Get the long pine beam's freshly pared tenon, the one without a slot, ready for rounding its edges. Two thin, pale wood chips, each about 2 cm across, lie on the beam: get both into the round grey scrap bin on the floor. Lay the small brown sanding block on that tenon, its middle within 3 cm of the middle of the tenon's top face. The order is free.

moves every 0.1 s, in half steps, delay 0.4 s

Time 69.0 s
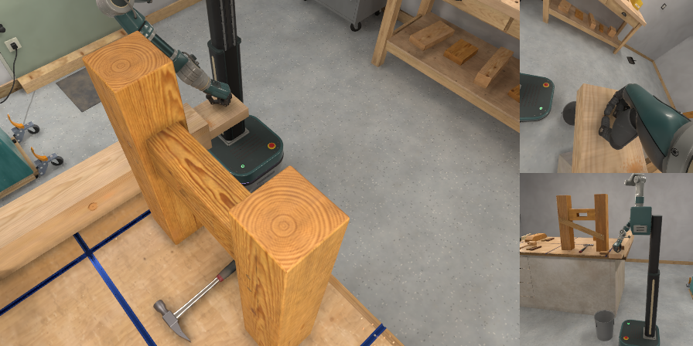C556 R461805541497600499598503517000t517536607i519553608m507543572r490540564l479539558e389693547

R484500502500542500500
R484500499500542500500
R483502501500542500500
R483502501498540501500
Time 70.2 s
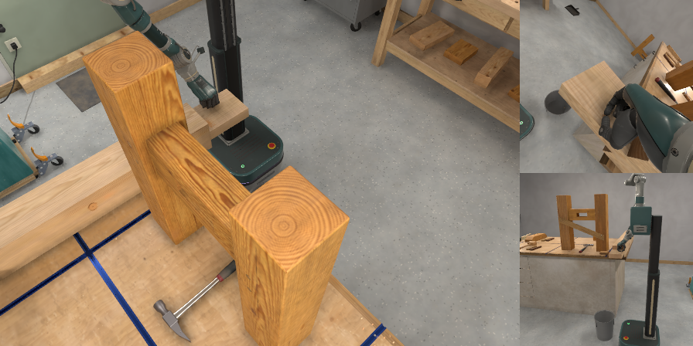C556 R449805540498600502579503439000t517536606i519553608m507543572r490540564l479539557e391685547

hold
hold
hold
R502500503
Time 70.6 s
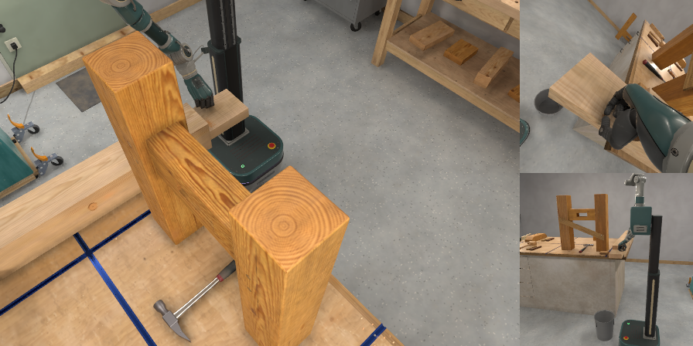C556 R446805540498600503566503425000t517536607i519553608m507543572r490540564l479539557e390685547

hold
hold
R501500504
R498500507
R496502511
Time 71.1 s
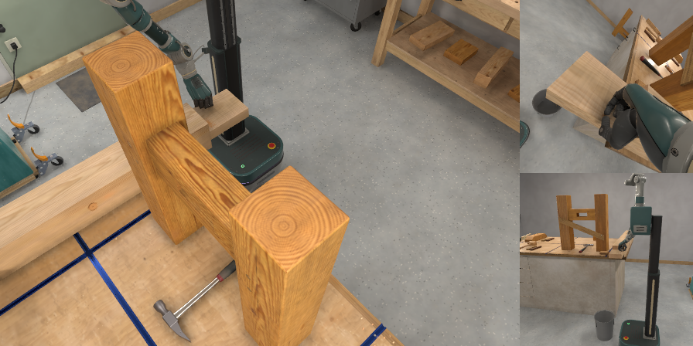C556 R446805540498600503564503423000t517536606i519553608m507543572r490540564l479539557e390685547

R496500511
hold
R498502504
hold
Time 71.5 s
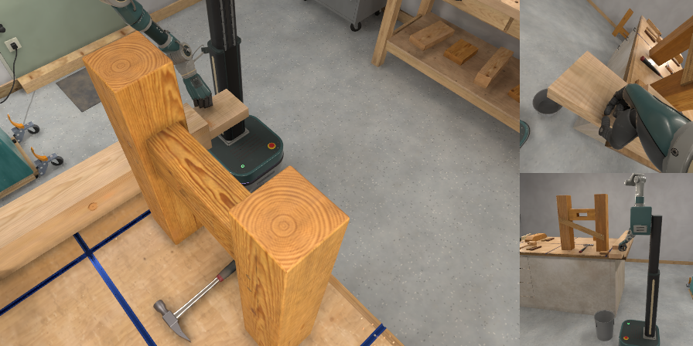C556 R446805540498600503564503423000t517536606i519553608m507543572r490540564l479539557e390685547

hold
R501500502
hold
hold
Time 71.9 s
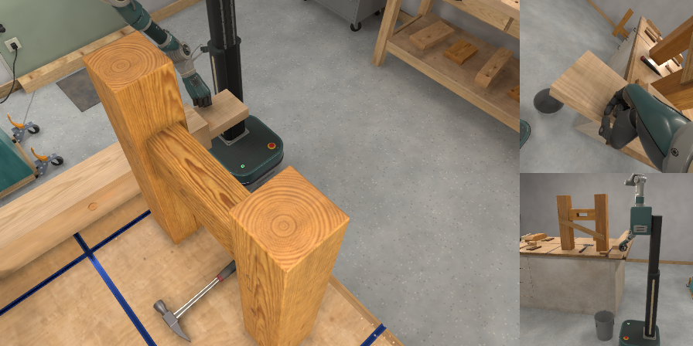C556 R445805541498600503564503423000t517536606i519553608m507543572r490540564l479539557e390685548

hold
R502502503
R501500504
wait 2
R501502502
hold
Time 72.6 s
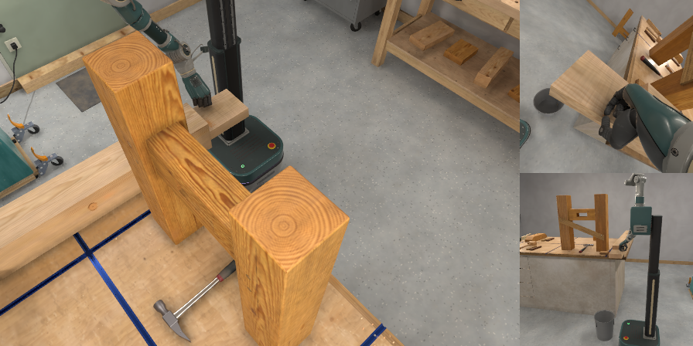C556 R445805541498600503564503423000t517536606i519553608m507543572r490540564l479539557e390685548

hold
hold
R503500500
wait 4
Rt500501500i500499500
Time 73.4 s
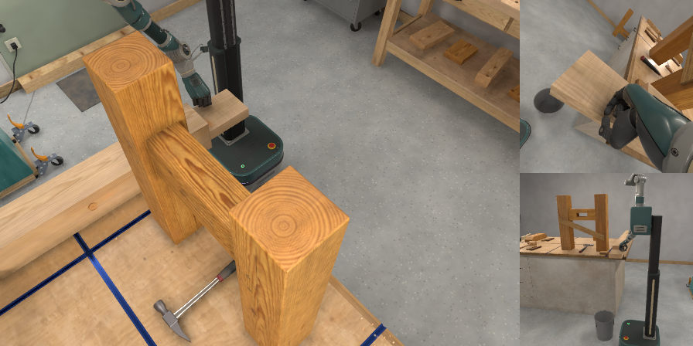C556 R445805541498600503564503423000t517536607i519553608m507543572r490540564l479539557e390685548

R501498502t500501500i500499500
R501496502t500499500i500501500
R501494502t500498500i500502500
R502494503t500495500i499508500m500500501r500500501l500500501
R502494503497500500500t500492501i499511500m500500502r500500502
R500498503486500491500t500495501l500500502
R498502504475500481500t500499500
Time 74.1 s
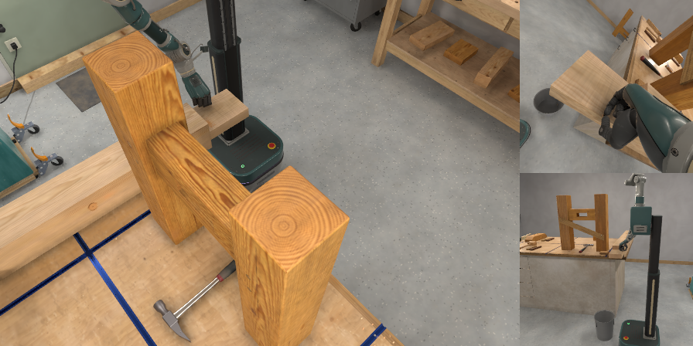C556 R445804541498600503564503423000t517535607i519553608m507543572r490540564l479539557e390684548

R498506507469500473500r500500501
R500506507468500471500m499500501
R500506507467500473500
R500506507468500474500
